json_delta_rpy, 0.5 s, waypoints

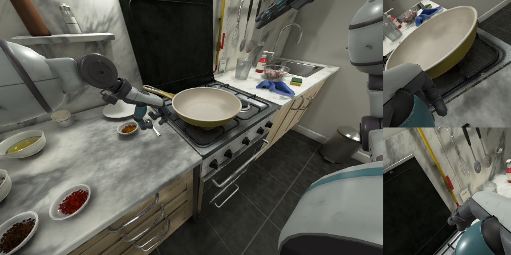R 555 -601 373, 64 51 -57, 58 -81 -6, 119, tips 21 -14 152, 30 130 154, 6 130 155. L 650 -180 40, -1 1 -100, 1 100 1, 10, tips 24 -37 133, 26 -80 135, 8 -55 93. Camera 245 -52 362, 61 -47 -64, -61 -79 0

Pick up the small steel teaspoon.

{"right": {"position": {"x": 0.0, "y": -0.3, "z": -0.1}}, "left": {"position": {"x": -1.6, "y": 0.0, "z": -45.3}, "rotation": {"roll": 0.0, "pitch": 0.0, "yaw": 0.3}, "thumb": {"thumb_x": -0.1, "thumb_y": 0.2, "thumb_z": -0.6}, "index": {"index_x": 0.0, "index_y": -0.2, "index_z": 0.1}, "middle": {"middle_x": 0.0, "middle_y": 0.0, "middle_z": 0.1}}}
